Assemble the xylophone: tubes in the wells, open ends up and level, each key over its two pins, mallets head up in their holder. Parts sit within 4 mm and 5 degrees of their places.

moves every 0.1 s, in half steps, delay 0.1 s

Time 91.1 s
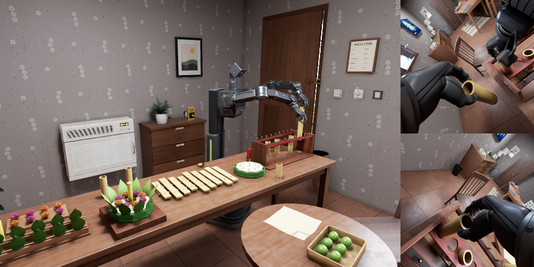C515 R701613761501600499575499434030t512518604i520561605m505561605r492536547l482535543e615551746 L715587796500600500445500583030t513481604i519439605m506438605r491464547l482465543e672546884

R497600500e515568503
R496596502e512574501
R496576499
R496552499498500499500t500515497i499492498m501491497
R496528499t500505499i500497499m500497499
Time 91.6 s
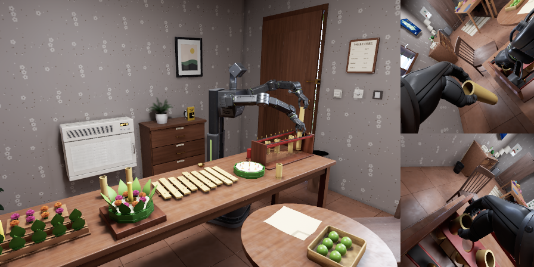C515 R701634761500600499575499434030t512518604i520561605m505561605r492536547l482535543e617564746 L715587796500600500445500583030t513481604i519439605m506438605r491464547l482465543e672545884

Rt500499500i500501500m500501500
Ri500502500
Rt501499500i500503500m500502500
Rt500498500i500503500m500502500
Rt500495500i500505500m500505500r500500501l500499501
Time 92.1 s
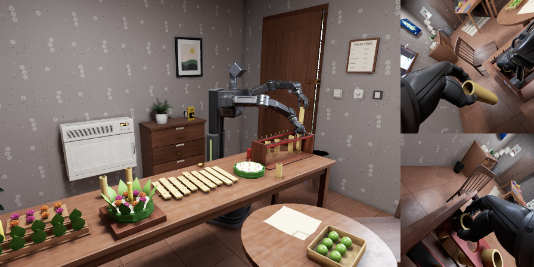C515 R701638761501600498575498434034t512516604i520563605m505563605r492536547l482535543e618566747 L715587796500600500445500583030t513481604i519439605m506438605r491464547l482465543e672545884

Rt500495500i500503500r500498503l500500502
Rt501497500m500502500r500499505l500498504
Rr500499503l500499502
R496492499r500500502l501498503
R496468499r500500502l501499503
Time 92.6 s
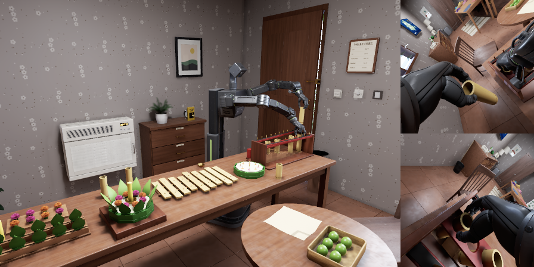C515 R701638761501600498575498434043t512512604i520567605m505567605r492534551l482533546e618566747 L715587796500600500445500583030t513481604i519439605m506438605r491464547l482465543e672545884

R495440497
R485410482r500500502
R472398460500502500500t500498500i500502500m501502500r500500502l500500501e468438463
R454418430500504500500e450444443
R435450405502506501500e438458429
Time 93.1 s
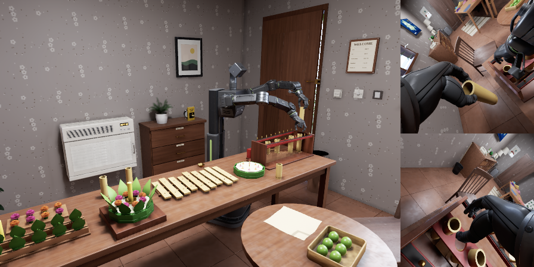C515 R699624758501600498575498434043t512511604i520567605m505567605r492534554l482532549e614559743 L715587796500600500445500583030t513481604i519439605m506438605r491464547l482465543e672545884

R425482388502508501500m500501500r500500501
R421496383502508501500
R421504380502508501500
R421504380499506502500e419498435
R419506382499506502500
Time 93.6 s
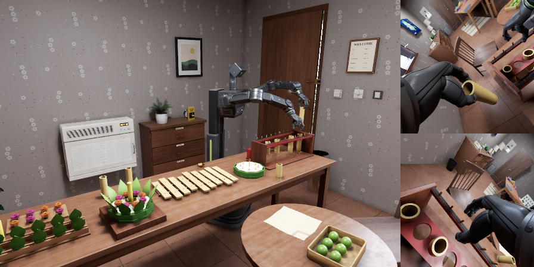C515 R685619735501600499572499430047t512510604i520568605m505569605r492534555l482532550e598553725 L715587796500600500445500583030t513481604i519439605m506438605r491464547l482465543e672546884

R421504383499508502500
R421504383502508501500
R421506383502508501500e420508461
R421506383500508500500
R421504383500508500500
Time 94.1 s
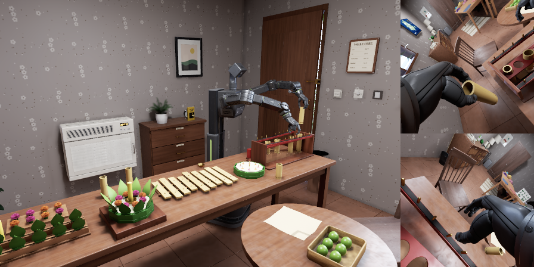C515 R668620709500600500568499426047t512510604i520568605m505569605r492534555l482532550e579554713 L715587796500600500445500583030t513481604i519439605m506438605r491464547l482465543e672546884

R421504383500508500500 Lt501480494i500508498m499511496
R423504384500508500500
R423504384499508502500
R423504384499508502500
R420504385499508502500 Lt501479494i499508499
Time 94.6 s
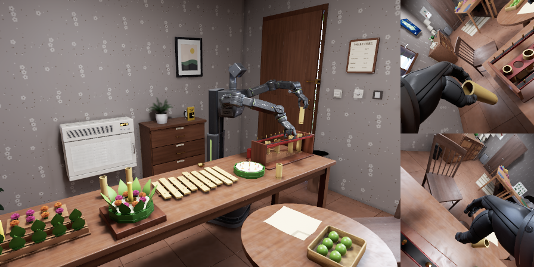C515 R652621682500600500563500423047t512510604i520568605m505569605r492534555l482532550e563558707 L715587796500600500445500583029t513481604i520440605m505438605r491464547l482465543e672546884

R422504386498508499500
R422506386498508499500 Lm500512496
R423508384
R425524388500506500500 Lt501480494m500511496
R431544397500506500500 Lt500481495
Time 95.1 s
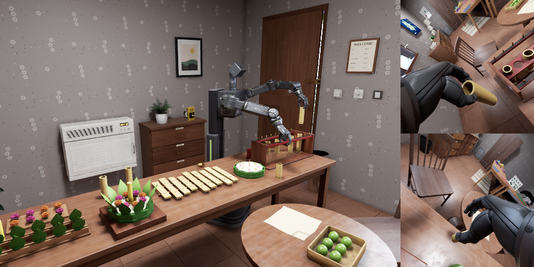C515 R635623656500600500559500419047t512510604i520568605m505569605r492534555l482532550e553563706 L715587796500600500445500583029t513481604i521440605m505438605r491464547l482465543e672546884

R444578419499506502500e528536502 Lt500482495i499507499m500510497
R462600443497506500500
R479602471 Lt501483495
R490586490 Lt501483496m500510497
R499554502 Lt501484496i499506498
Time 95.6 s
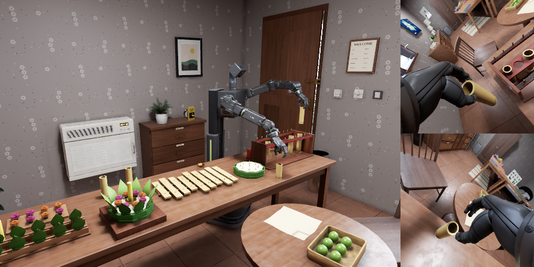C515 R624639639500600500556500417047t512510604i520568605m505569605r492534555l482532550e557572706 L715587796500600500445500583029t512481604i521440606m505438605r491464547l482465543e672546884

R499524504 Lm500509497
Lt501484496
Lt502482495i499507499m500510497
Lt502480494i498508498m500511496
Lt502479493i498509498m500512496
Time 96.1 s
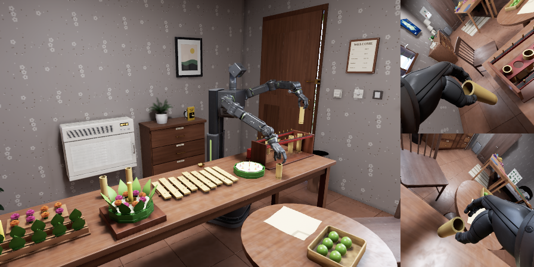C515 R623647638500600500556500417047t512510604i520568605m505569605r492534555l482532550e559575706 L715587796500600500445500583030t512481604i520440605m505438605r491464547l482465543e672546884

Lt502479494
R501496506
R501494508
hold
R500496507
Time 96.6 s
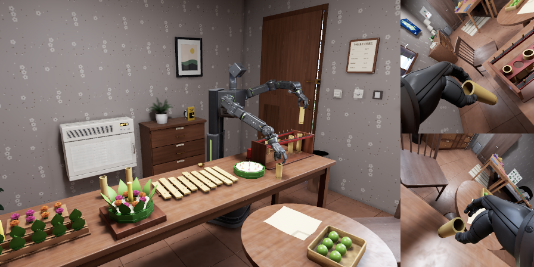C515 R624647639500600500556500417047t512510604i520568605m505569605r492534555l482532550e559575706 L715587796500600500445500583029t513481604i520440605m505438605r491464547l482465543e672546884

R499498504
hold
hold
R499510504 L484502481
R499522504 L468506455
R498534503 L449510423
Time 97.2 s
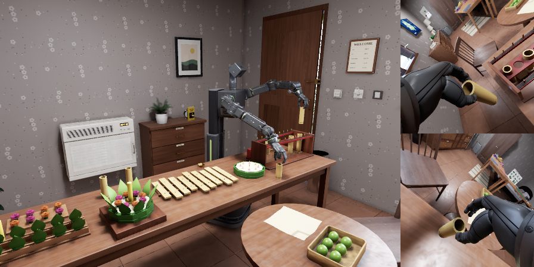C515 R624647639500600500556500417047t512510604i520568605m505569605r492534555l482532550e559575706 L715587795500600500445500583029t513481604i520440605m505438605r491464547l482465543e672546884

R497538500t500504500i500497500m500497500 L439514403e498490420
R498528503t500506500i500495500m500492500 L430516392e493488407
Rm500490500 L428516390e487490400
Rt500504500i500496500m500495500 L427516392e483496395
R498496503t500504500i500496500m500496500 L430520394498498499500e479504397
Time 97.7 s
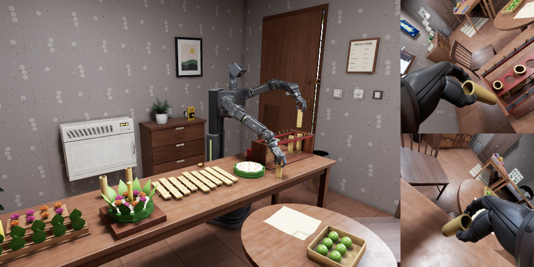C515 R624654639500600500556500417037t512514604i520564605m505563605r492534555l482532550e562579707 L702590774500600500445500583029t513481604i520440605m505438605r491464547l482465543e671543867

Rt500499500m500501500 L438542407e481516406
Ri500496501 L449566423e483528420
Rt501514498i499495500m500493498r500500499 L469576454e492534445
R498492506t503530491i499488497m499485495r500500497l500501498 L484570481e500534468
R498470506t503532490i498487496m499484495l501500498 L496546499e504524488
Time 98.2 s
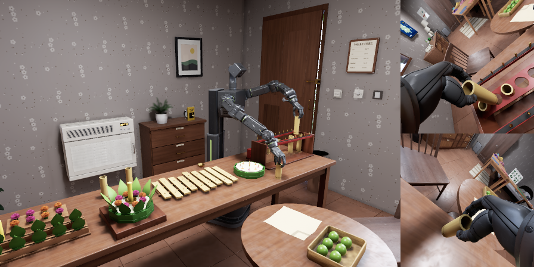C515 R624654639500600500556500417033t512515604i520560606m505561605r492534555l482532550e562579707 L690600754500600500444500583029t513481604i520440605m505438605r491464547l482465543e667546848

R498440506t502524493i499489497m499487496
R499404504i499488497m500486496r500500498l501500498
R498380506t501520495i499490498m500487496r500500498e472444495 Le499504494
R498366506t501517496i499492498m500489497r500500498l500500498e471444496
R499362509500498500500m500490497r500500498l500500498e474446499 L498498503
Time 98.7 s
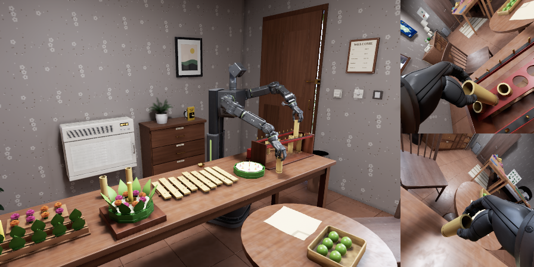C515 R624640639500600500556500417030t513518604i520559605m505560605r492534552l483533547e557572706 L690607753500600500444500583029t513481604i520440605m505438605r491464547l482465543e668549847

R502362518500496500500t500516496i499493498r500500498e476452500
R505368535500490500500m500491497r500500498l500501498e469458502
R507382563500482500500t500514497i499494499r499501498e459466503
R511400589502474501500e451472507
R514428612502468501500t501516497i499493499m500490497l500501499
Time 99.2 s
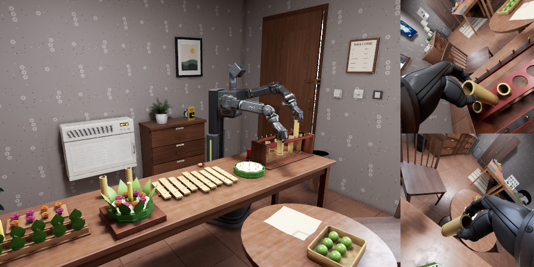C515 R625611644500600499560499420030t512517604i520559605m505560605r492534549l482534544e548561706 L690607753500600500444500583029t513481604i520440605m505438605r491464547l482465543e668549847

R516454626502464501500t501517496r500501499
R516474636502460501500
R517482639502460501500t500516496i500494498m500491497r500501499
R518488640503460500500
R518488640503460500500t500515497l500501500
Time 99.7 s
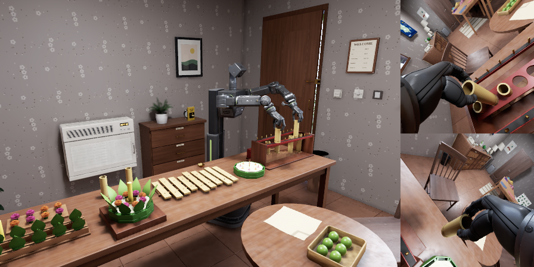C515 R628601670500600499579500438030t512517604i520559605m505560605r492535547l482535543e537560707 L690607753500600500444500583029t513481604i520440605m505438605r491464547l482465543e668549847

R518488640503458500500t501517497e490494503
R518490640502458501500t502519496i499493499m499489497
R518502640502460501500
R517520635503462500500
R515556611503468500500t501516496m500490496
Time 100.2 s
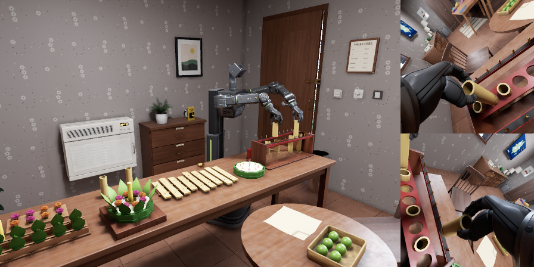C515 R632599700500600499594500465030t512517605i520559605m505560606r491536547l482535543e534560708 L690607753500600500444500583029t513481604i520440605m505438605r491464547l482465543e668549847

R510586583503476500500t501515497i499494499m500491497
R505596548502484501500t501513497i499495499m500492497
R502584526i499496499
R500552510t501512498
R498522506501500498500
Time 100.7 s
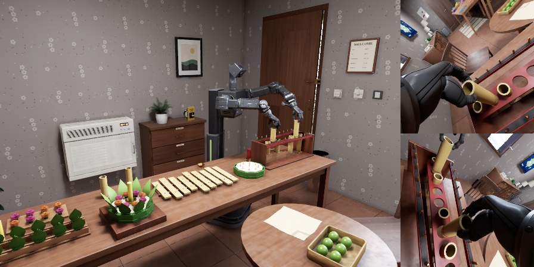C515 R634615716500600499598500481030t512516604i520559605m505560605r491536547l482535543e537563707 L690607753500600500444500583029t513481604i520440605m505438605r491464547l482465543e668549847

Rt500510498i499497499m500494498
Rt500511498
Rt500512498m500493498
Rt501513497i500495499
Rt501515497m500492497
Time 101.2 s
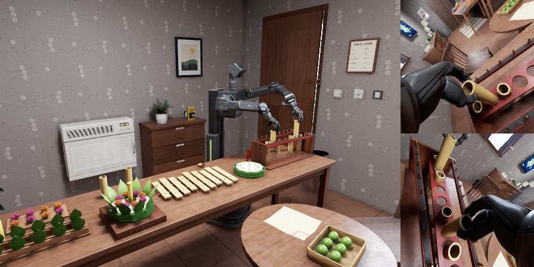C515 R634618716500600500598500481031t512516605i520559605m505560605r491536547l482535543e537564707 L690606753500600500444500583029t513481604i520440605m505438605r491464547l482465543e668549847

R499500502 L501498506
Rm500491497
R499500502 L501498506
hold
hold
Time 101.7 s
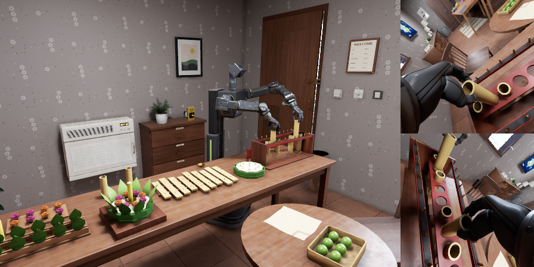C515 R634618716500600500598500481030t512517604i520559605m506560605r491536547l482535543e537564707 L690606754500600500444500583029t513481604i520440605m505438605r491464547l482465543e668549848

R500502503499500502500e508492499 L498502503
R501504506496500502500e513488499 L496506502
R501506506e508492499 L496508502499500502500
R501506506 L498508503
R500506503 L498506503
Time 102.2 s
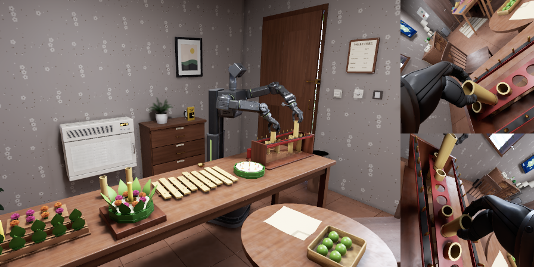C515 R634619716499600498598500481030t512517604i520559605m506560605r491536547l482535543e538563707 L690608754500600500444500583029t513481604i520440605m505438605r491464547l482465543e668549847

R500510503 L498510503
R499512502 L498512503
R498514503 L500514503
R498510503 L500510503
hold
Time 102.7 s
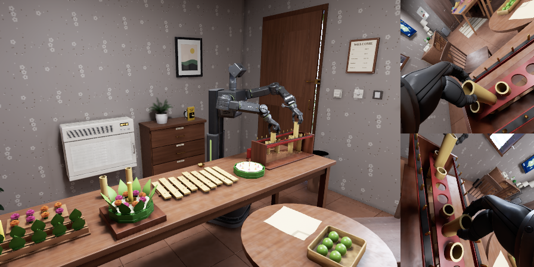C515 R634622716499600498598500481030t512517604i520559605m506560605r491536547l482535543e539564706 L690611753500600499444500583029t513481604i520440605m505438605r491464547l482465543e668551847

hold
hold
L498524503
R500502503 L498550503
R500520503 L498578503e503538485
R500542503 L498590503e502542484
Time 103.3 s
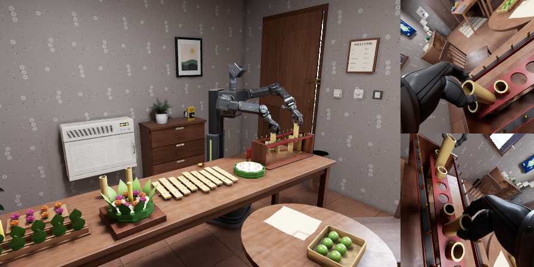C515 R634623716499600498598500481030t512517604i520559605m506560605r491536547l482535543e539564706 L690615753500600500444500583029t513481604i520440605m505438605r491464547l482465543e669553847

R499562504 L498594503
R498568503501500498500 L497588505
R498556503 L498568506501500498500e503556495
R498540503t501511498i499496499m499493498 L498546503t501485496i499506499m500508498
Rt500504500i500499500m500498500 L499524504t500495499i500502500m500503499
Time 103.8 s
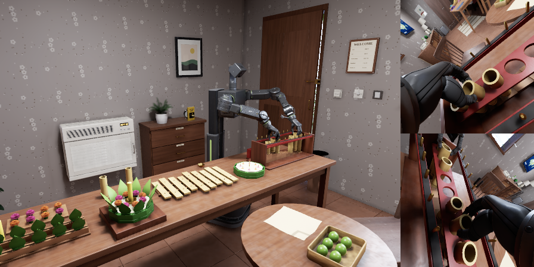C515 R634633716499600499598500481030t512517604i520559605m506560605r491536547l482535543e541567706 L689633754500600500444500583029t513481604i520440605m505438605r491464547l482465543e669563844

Rt500499500i500501500m500501500 Lt500501500i500499500m500499500
Rt500499500i500501500 L498502503t500501500i500499500m500499500
Rt500498500i500502500m500502500 Lt500501500i500498500m500498500
Rt500498500i500503500m500502500 Lt500502500i500497500m500498500
R500500503t500495500i500506500m500506500r500499501l500499501 Lt500506500i500495500m500495500r500501501l500500501
